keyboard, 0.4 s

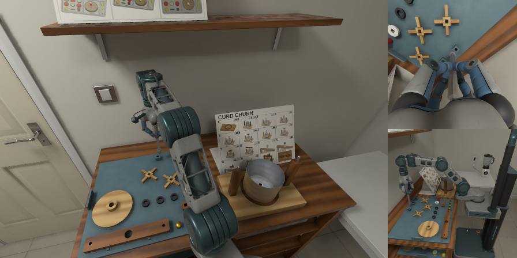R -175 514 622, 0 100 0, -22 0 98, 6, tips 0 -11 157, 12 0 157, 0 14 157, -13 0 157. Base. Head -13 38. Camera 708, 0 62 79, 100 0 0

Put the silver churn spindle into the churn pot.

> d82 r25 s33 x6
